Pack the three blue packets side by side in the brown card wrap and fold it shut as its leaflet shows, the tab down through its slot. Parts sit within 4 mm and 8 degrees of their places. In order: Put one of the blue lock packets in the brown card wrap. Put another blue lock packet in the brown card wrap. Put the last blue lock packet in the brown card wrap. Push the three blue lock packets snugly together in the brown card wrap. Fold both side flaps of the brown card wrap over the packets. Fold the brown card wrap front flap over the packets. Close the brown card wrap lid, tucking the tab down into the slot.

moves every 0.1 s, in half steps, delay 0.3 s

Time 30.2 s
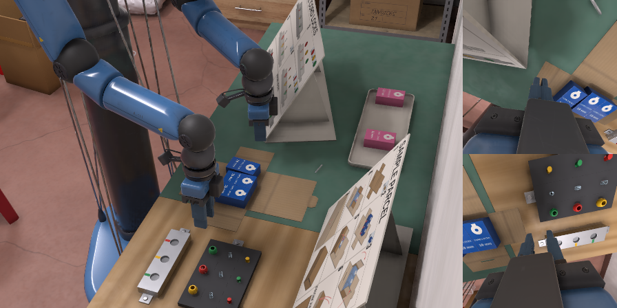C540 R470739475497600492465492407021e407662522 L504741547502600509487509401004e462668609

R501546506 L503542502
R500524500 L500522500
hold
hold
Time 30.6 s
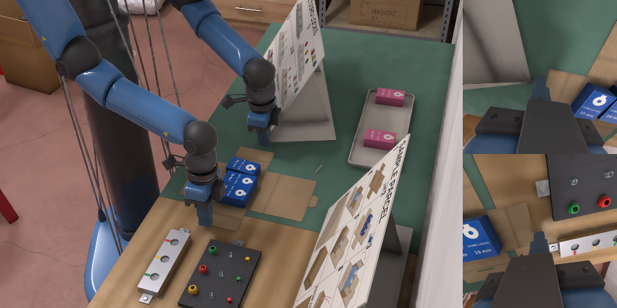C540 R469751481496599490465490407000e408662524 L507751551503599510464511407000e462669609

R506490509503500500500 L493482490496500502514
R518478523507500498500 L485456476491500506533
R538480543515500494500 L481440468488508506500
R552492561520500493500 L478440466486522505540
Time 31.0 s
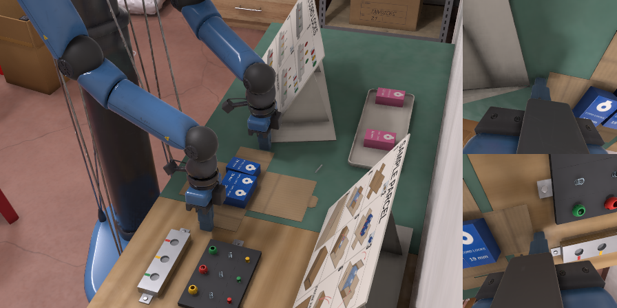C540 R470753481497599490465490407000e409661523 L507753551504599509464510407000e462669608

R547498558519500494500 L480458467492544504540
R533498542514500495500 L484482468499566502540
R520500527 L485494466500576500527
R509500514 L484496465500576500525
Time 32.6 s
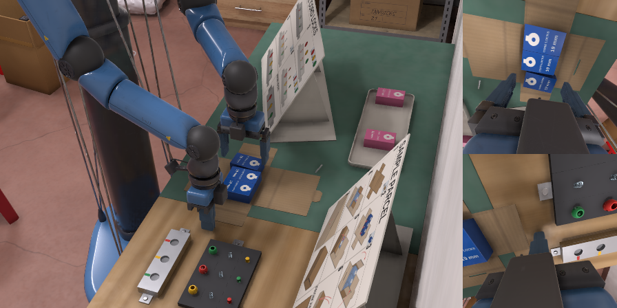C540 R470753481497600491465490407000e410661523 L493739526500600500407500536094e467669601

R500504500
hold
L502508507500506500500
L506524522500516500500
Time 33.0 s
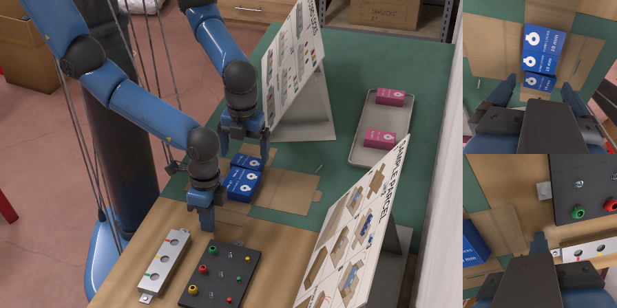C540 R470753481496599491465490407000e410661523 L493739526500600500407500536094e468669601

L506536525502518501494
L504542515
L502536504
L503520500
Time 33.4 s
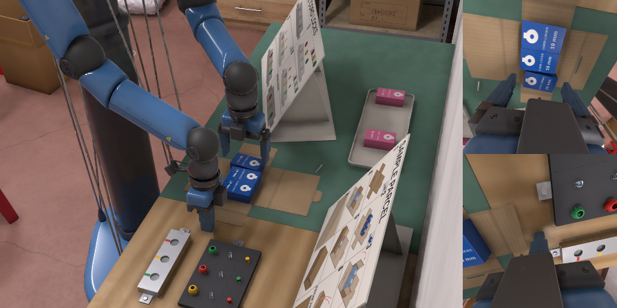C540 R470753481496599491465490407000e410661523 L494742529500600500409500541094e467669603

L501506498498500499480
L500502500
hold
hold
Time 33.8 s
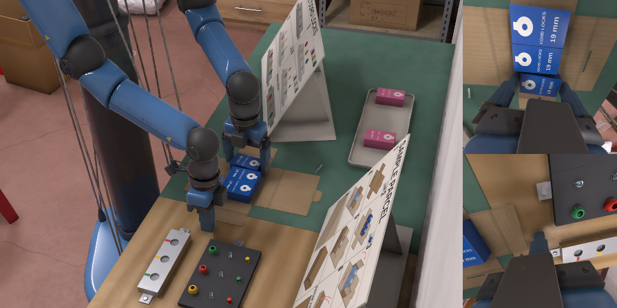C540 R470753481496599491465490407000e410661523 L495749531500600501411499545088e467669602

L501500498
L501496498500496500500
L504494498500490500500
L510498497500484500500
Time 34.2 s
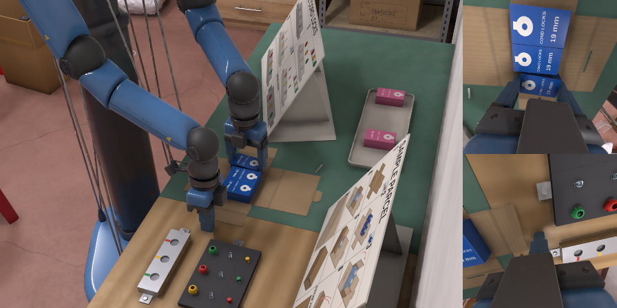C540 R470753481496599491465490407000e410661523 L495749531500600500411500545074e467669602

L509502494500484500500
L505504496
L501504498500496500514
hold
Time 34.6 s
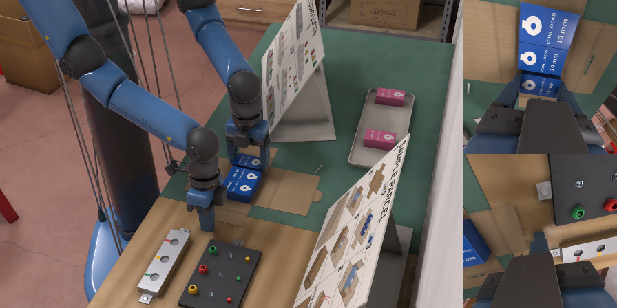C540 R470753481496599491465490407000e410661523 L496749530500600500407500537074e467669602

hold
hold
hold
hold
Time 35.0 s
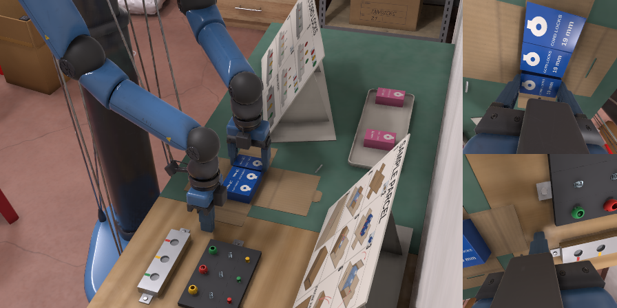C540 R470753481496599491465490407000e410661523 L496749530500600500406500534081e467669601

L497500488500502500500
L488500466
L483500452500504500500
L484498451
L489498462500502500500
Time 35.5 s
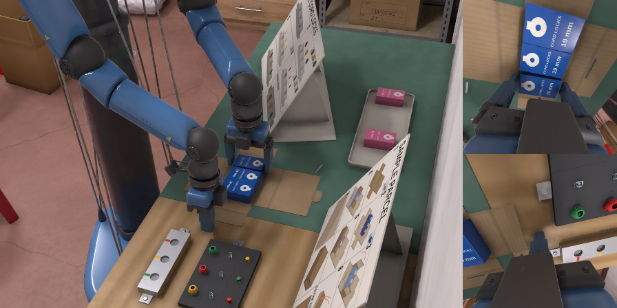C540 R470753481496599491465490407000e410661523 L496749530500600500406500534088e468669601

L493500480
L497500490500500500480
L500500497
hold
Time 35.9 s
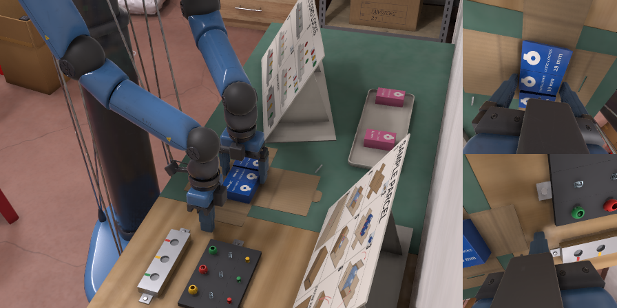C540 R470753481496599491465490407000e410661523 L493749519500600500407500536088e470669593

hold
hold
hold
L500498500
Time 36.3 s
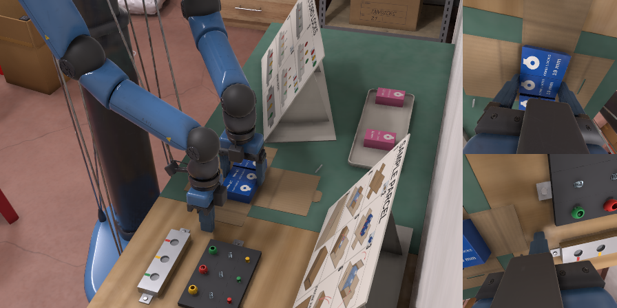C540 R470753481496599491465490407000e410661523 L492749518500600500407500536076e470669592

L500496500
L502496501500498500500
L502498504502496501500
hold
L502504501500498500500
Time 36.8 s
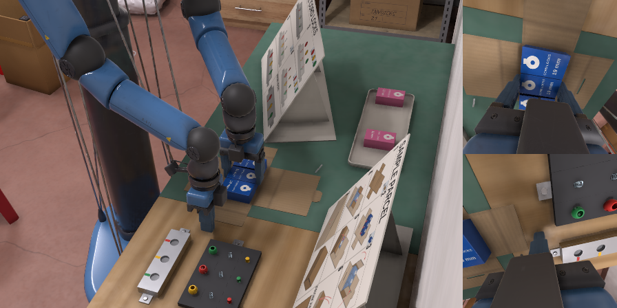C540 R470753481496599491465490407000e410661523 L492749518500600500407500536074e470669592

L500506500500498500514
hold
L500500500
hold
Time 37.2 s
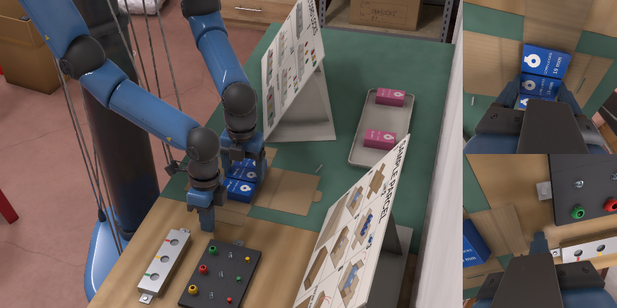C540 R470753481496599491465490407000e410661523 L492749519500600500406500534074e470669592

hold
hold
L495500486
L487500468500502500500
L482500454500504500500
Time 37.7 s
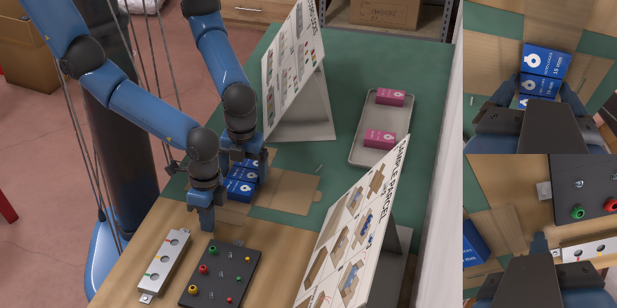C540 R470753481496599491465490407000e410661523 L492749519500600500406500534088e470669592

L482500454500504500500
L488500463
L493500480
L497498490500502500480
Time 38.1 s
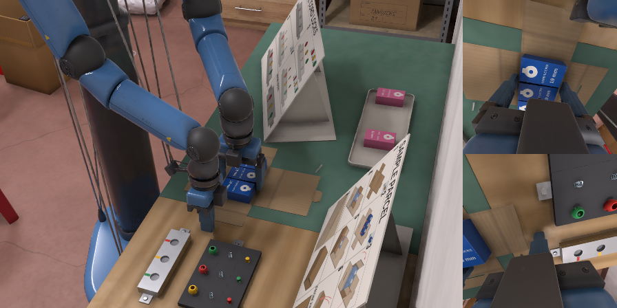C540 R470753481496599491465490407000e410661523 L490749515500600500406500535088e471668587

hold
hold
hold
hold
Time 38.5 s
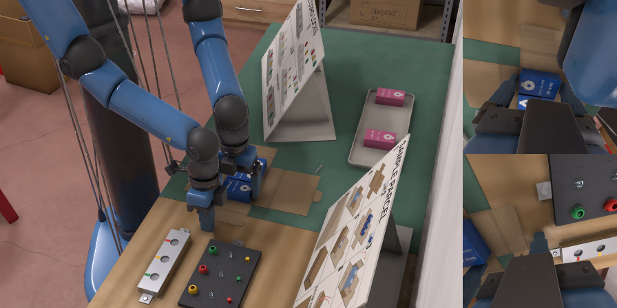C540 R470753481496599491465490407000e410661523 L488749508500600500407500537088e472668582

hold
hold
hold
hold
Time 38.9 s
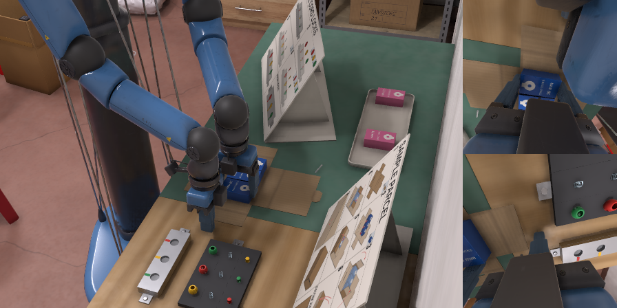C540 R470753481496599491465490407000e410661523 L488749508500600500407500537074e472668582

L500496500500498500500
L502496501
L503498502500496500500
L503500502
L502504501500498500500
L501504498500498500514
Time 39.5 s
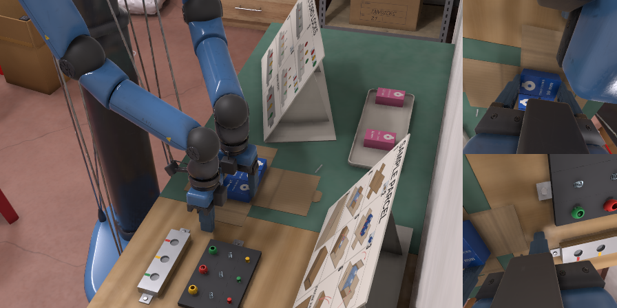C540 R470753481496599491465490407000e410661523 L488749508500600500407500536074e472668583

hold
hold
hold
hold
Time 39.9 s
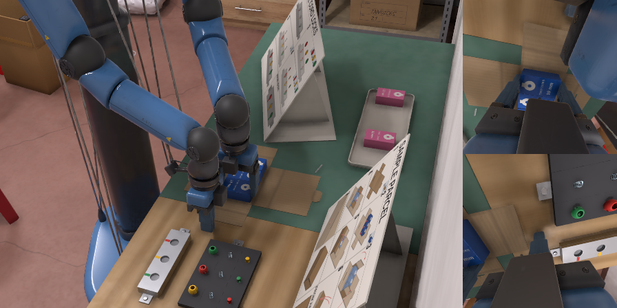C540 R470753481496599491465490407000e410661523 L488749508500600500406500534074e472668583

hold
L503504510500500500506
L510506527
L515510536
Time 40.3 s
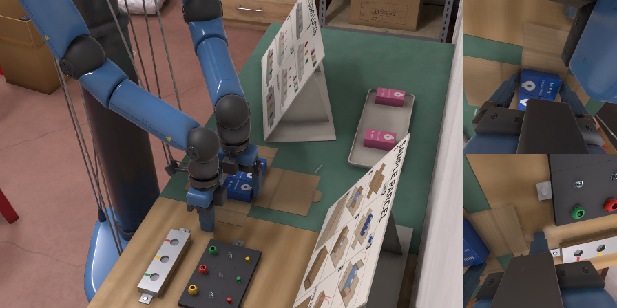C540 R470753481496599491465490407000e410661523 L488749508500600500406500534088e472668583

L515514536
L510516527
L505514514
L500510503
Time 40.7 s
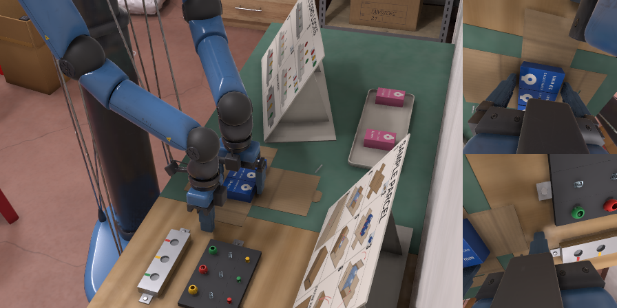C540 R470753481496599491465490407000e410661523 L490750512500600500406500534094e471668587

L497504498
L495504494500502500500
L491504488
L490504487
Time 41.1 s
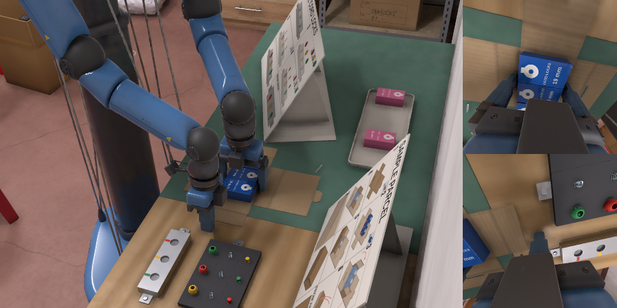C540 R470753481496599491465490407000e410661523 L492753517500600500406500534094e471669590

L491504488
L492504491
L495504494
L498500496
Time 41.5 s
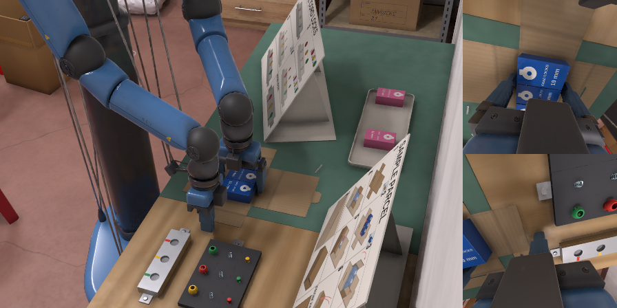C540 R470753481496599490465490407000e410661523 L490753515500600500406500535094e471668588

L500494497
L502478501
L504462508
L507454520
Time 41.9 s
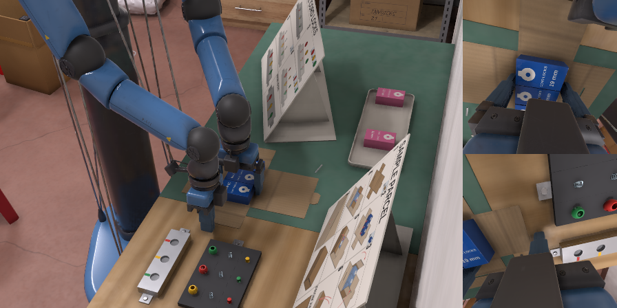C540 R470753481496599490465490407000e410661523 L489753514500600500406500535094e471668587

L514452535
L518460543
L516474542
L512486531
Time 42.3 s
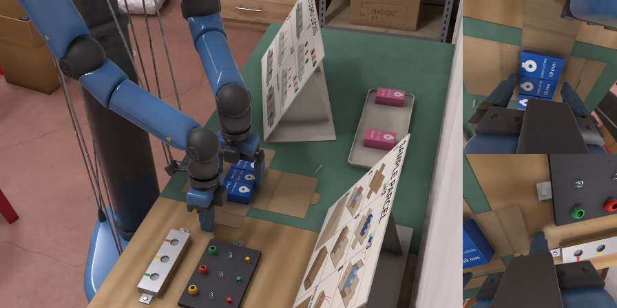C540 R470753481496599491465490407000e410661523 L490746516500600500406500535094e470669592

hold
L502498501
hold
hold
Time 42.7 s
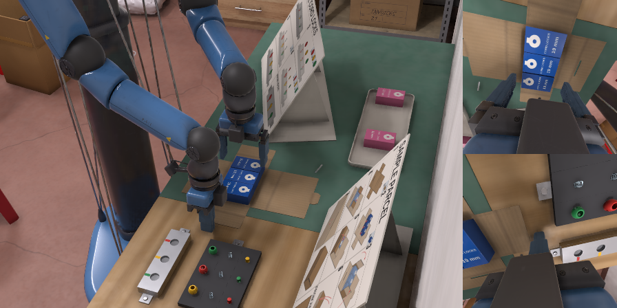C540 R470753481496599491465490407000e410661523 L493739525500600500406500535094e468669600

L504504521501470498483
L510504543502438497465
L510504553504426495500
L510504553502422494460
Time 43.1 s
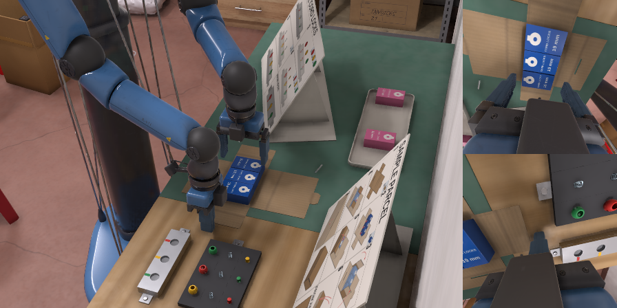C540 R470753481496599491465490407000e410661523 L493739525500600500406500535094e468669600

L510504553502422494468
L510506553504422495465
R500498500 L510506553504422495500
R500494500 L510504553504422495478
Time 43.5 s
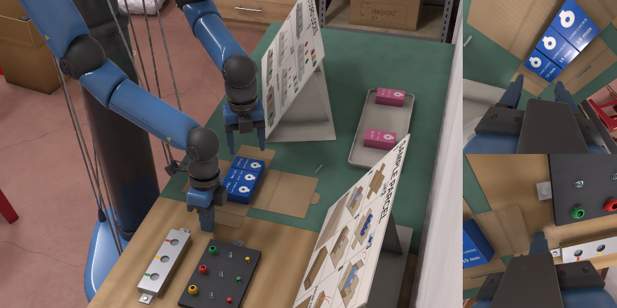C540 R470753481496599491465490407000e410661523 L495740536503600502402503482058e465669608

R506492505498498499500 L508504546505422494500
R510496510 L504510538503426492491
R508502509 L505530534501446496500
R505506506 L506554532501470498500
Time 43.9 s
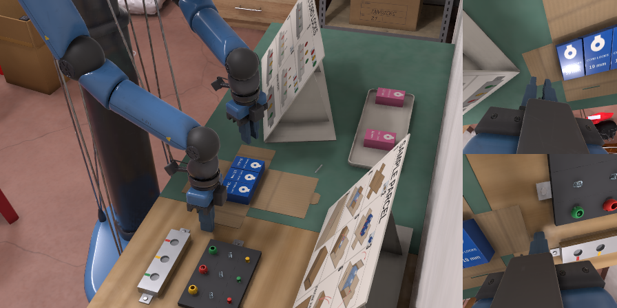C540 R470753481496599491465490407000e410661523 L497741548504600507429507430009e461668614

R503506502 L503556520
R503506500 L501544506
L500526500500500500500
R501504498
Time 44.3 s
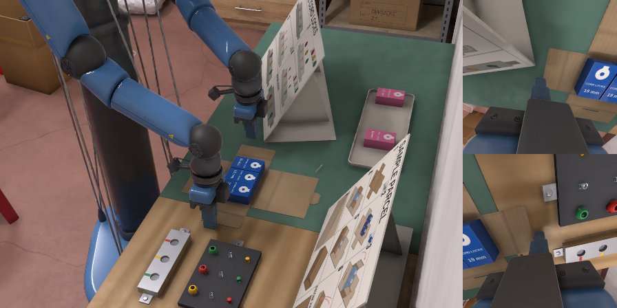C540 R472753482497599490466489407000e410661523 L498746555503599510463510408000e458667616

hold
hold
R504504505500498500500 L498504493500500500500
R506502509 L496504489
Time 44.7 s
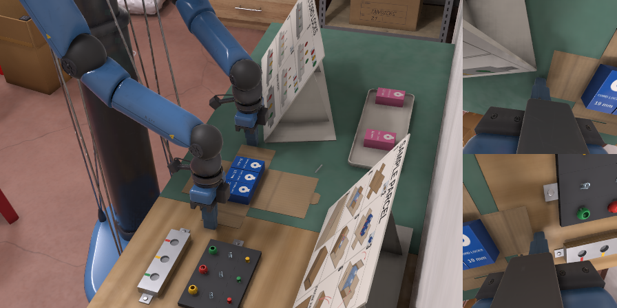C540 R472753483497599490466489407000e411660523 L499753556504599510465511407000e459667615

R506500509 L496502489
R502496504 L497498490
R502488501 L497488490
R502480504 L497478488
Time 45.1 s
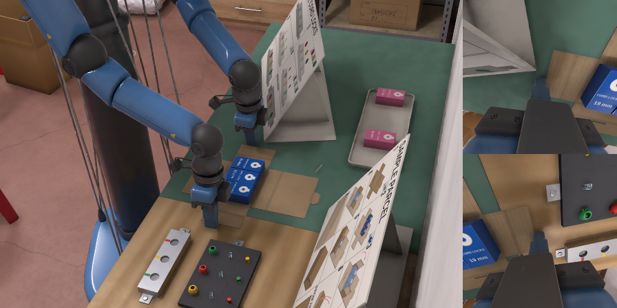C540 R472753483497599490467489406000e411661524 L498753556504599511465511407000e459667615

R502470511 L495468486
R504464518503498500500 L495462484
R506462522506498499500 L493460480493500502500
R506470519510500497500 L494468481492500504500
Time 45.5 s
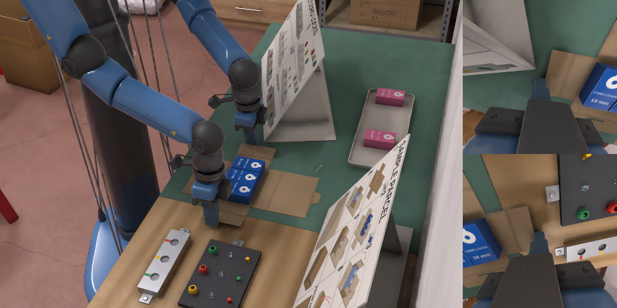C540 R473751483497599489466489406000e410661524 L498751555504599511466512407000e459667615

R500498497510500497500 L504496501492502504500
R491528476510500497500 L513526520490502503500
R492544474508500496500 L517544520490500503500
R495546484508500496500 L521546508492500504500
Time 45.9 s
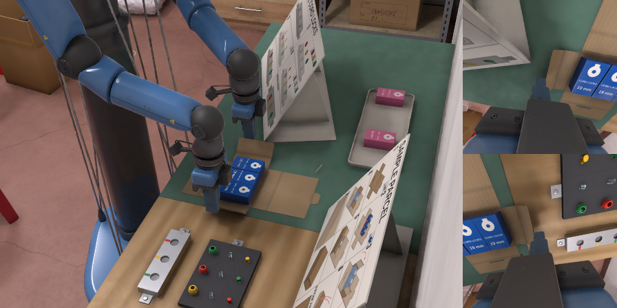C540 R474743487498600493467492406000e407663526 L497743552503600508466508406000e459667616

R498530496 L536530492
R500510503 L548510479498500499500
R502500507 L534500481
R502496507 L514496488500500500500
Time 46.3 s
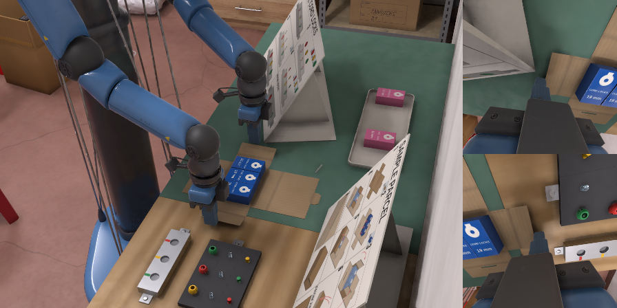C540 R472752483500600499467499406000e410661521 L501751555500600501465501406000e456667616

R504476515507500498500 L501474486500500503500
R506454525514500495500 L492452477499500504500
R509452532518500493500 L488448469498500509500
R512460537520500493500 L485456466500500510500
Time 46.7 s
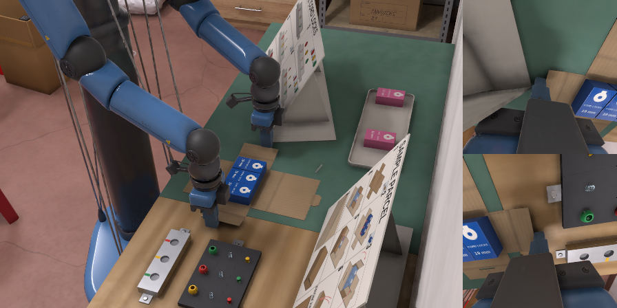C540 R473752483500600500467500406000e411660521 L508753552500600501465501406000e460668610

R514468541523500492500 L486464459500500510500
R518472543523498492500 L484472455500500510500
R515482544523498492500 L484480455502500511500
R515490544523500492500 L482488457502500511500
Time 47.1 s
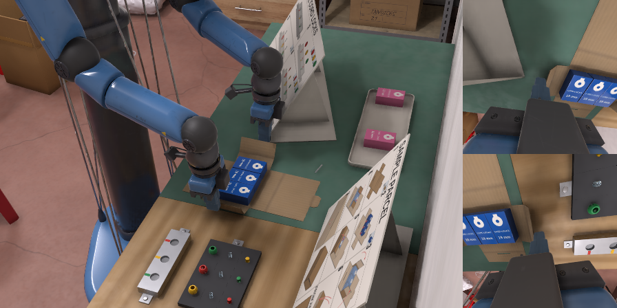C540 R474744489504599510467511406000e407662523 L506744547495600501465499406000e462669608

R513498542523500492500 L484494458500500510500
R513506540522500491500 L484502458499500512500
R512512531520500493500 L486508465499500512500
R509516524522500494500 L490514473500500510500
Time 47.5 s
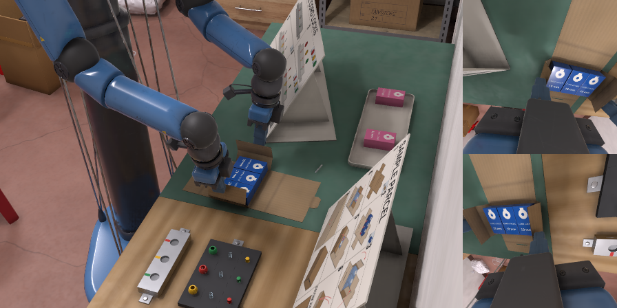C540 R478739500510595529469531410000e407662523 L502738536486599502465497406000e467669601

R508516516520500493500 L494518481500500510500
R504512511519500492500 L495518486500500507500
R502508507516500495500 L496518492500500507500
R501508506512500497500 L498516493501500506517
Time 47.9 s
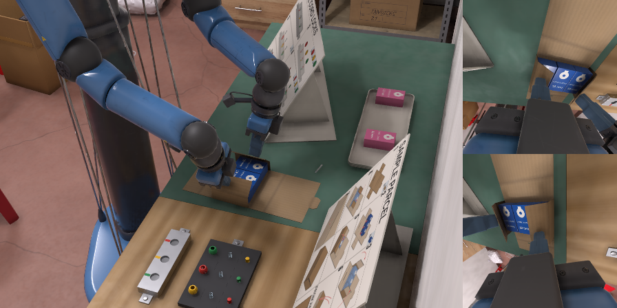C540 R481741507515588544471547417000e409661521 L499739528478598501465494406000e471669595

R499506504507500498500 L500510497500500503500
R499504502 L500504500499500502536
L498502496
L496500492500500500540
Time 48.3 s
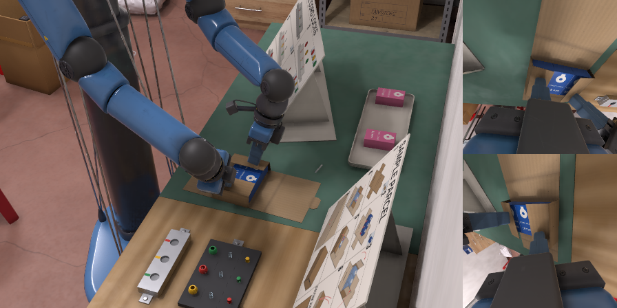C540 R482743508519581555473558423000e412658517 L498743526473596502466492406000e473669591

L492500487500502500530
L492500481500500500535
L492498481
L492498481500500500516
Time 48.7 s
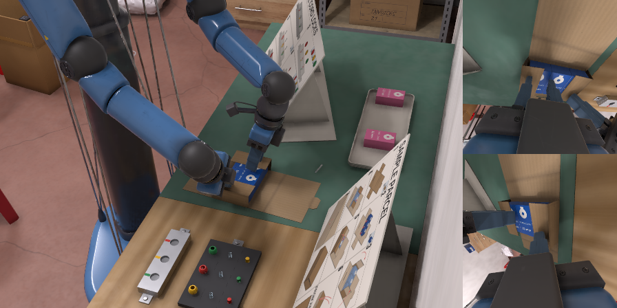C540 R482744509520581556473559424000e413658517 L498744525473596502466492406039e474669590

L493498480
L493498480
L493498480
L494502481
